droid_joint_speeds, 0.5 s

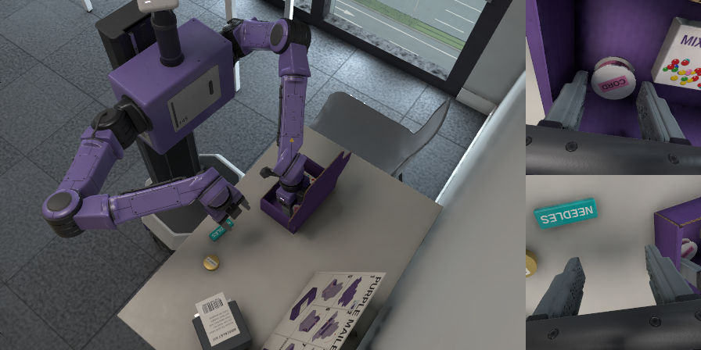R joints 109 62 82 119 -49 -92 85, 456 -169 107, 13 25 -96, -1 97 25, 67. L joints 130 -3 41 85 -30 -59 76, 547 -8 37, 21 0 -98, -3 100 0, 55. Torso joints 614. Base. Camera 868 -528 1230, -34 39 -86, 74 67 1

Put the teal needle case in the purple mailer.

[0.01, 0.05, -0.11, 0.26, -0.24, -0.12, 0.28, 0.29, 0.21, 1.02, 0.02, 0.51, 0.10, -0.02, -0.48, 0.42, -0.001, 0.000, 0.000, 0.000]
